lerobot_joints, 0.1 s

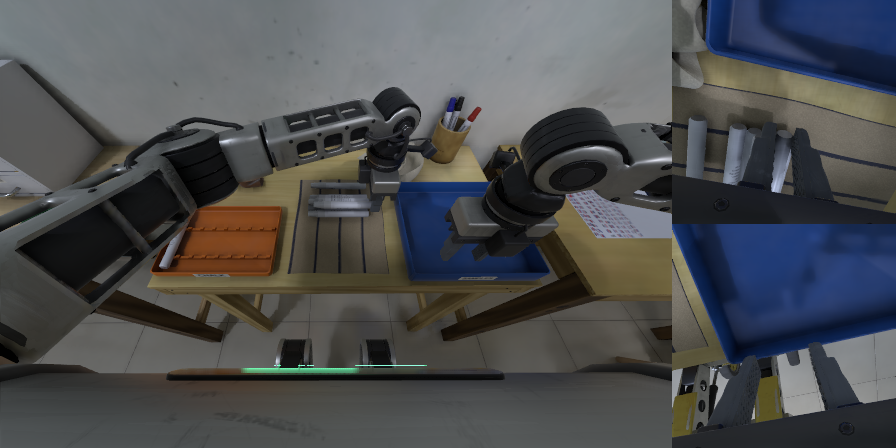R joints 77 67 -84 141 82 -90 74, 283 -217 95, 0 0 -100, -1 -100 0, 45. L joints 71 -5 -81 69 -111 93 -18, 438 -90 41, 0 0 -100, -100 0 0, 16. Torso joints 330. Base. Head 0 56. Camera 111 0 441, 56 0 -83, 0 -100 0
{"right_j1.pos": 76.8, "right_j2.pos": 66.6, "right_j3.pos": -83.7, "right_j4.pos": 140.6, "right_j5.pos": 82.3, "right_j6.pos": -90.5, "right_j7.pos": 74.2, "right_grip.pos": 41, "left_j1.pos": 71.3, "left_j2.pos": -4.6, "left_j3.pos": -80.8, "left_j4.pos": 69.3, "left_j5.pos": -111.1, "left_j6.pos": 92.8, "left_j7.pos": -18.4, "left_grip.pos": 14, "t1.pos": 330.2, "forward.pos": 0.0, "left.pos": 0.0, "turn_left.pos": 0.0, "pan.pos": -0.1, "tilt.pos": 56.1}

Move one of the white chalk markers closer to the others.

{"right_j1.pos": 76.8, "right_j2.pos": 66.6, "right_j3.pos": -83.7, "right_j4.pos": 140.6, "right_j5.pos": 82.2, "right_j6.pos": -90.5, "right_j7.pos": 74.2, "right_grip.pos": 41, "left_j1.pos": 70.9, "left_j2.pos": -4.8, "left_j3.pos": -81.1, "left_j4.pos": 68.8, "left_j5.pos": -111.4, "left_j6.pos": 92.3, "left_j7.pos": -18.6, "left_grip.pos": 9, "t1.pos": 330.2, "forward.pos": 0.0, "left.pos": 0.0, "turn_left.pos": 0.0, "pan.pos": -0.2, "tilt.pos": 56.0}
